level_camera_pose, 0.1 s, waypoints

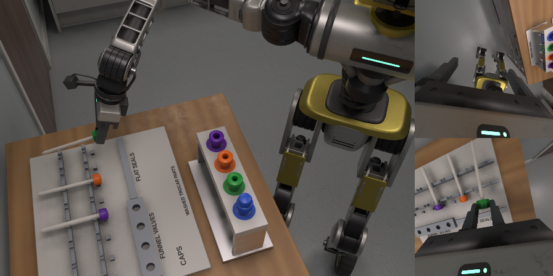R -260 800 642, -32 94 -14, -21 7 97, 26. L 414 528 418, 0 100 0, -93 0 37, 110. Base. Camera 910, 0 79 62, 100 0 0
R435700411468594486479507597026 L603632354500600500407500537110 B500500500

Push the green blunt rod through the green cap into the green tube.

R448686402493599486492513599000 L604632354
